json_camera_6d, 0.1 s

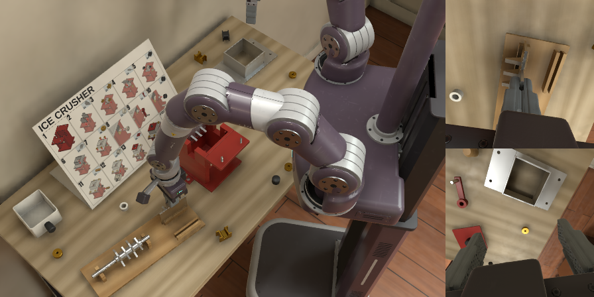R 93 -422 1611, 0 57 82, 18 -81 56, 94. L -136 139 1442, 2 57 82, 65 62 -44, 3. Base. Camera 1364, 0 -56 -83
{"right": {"position": [0.093, -0.422, 1.611], "rotation": [-0.984, -0.146, 0.105, 0.180, -0.812, 0.556], "gripper": 0.094}, "left": {"position": [-0.136, 0.139, 1.442], "rotation": [0.763, -0.539, 0.358, 0.647, 0.620, -0.444], "gripper": 0.003}, "base": [0.000, 0.000, 0.000]}

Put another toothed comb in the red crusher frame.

{"right": {"position": [0.093, -0.422, 1.611], "rotation": [-0.984, -0.147, 0.104, 0.180, -0.812, 0.555], "gripper": 0.094}, "left": {"position": [-0.136, 0.119, 1.419], "rotation": [0.759, -0.542, 0.360, 0.650, 0.618, -0.441], "gripper": 0.000}, "base": [0.000, 0.000, 0.000]}
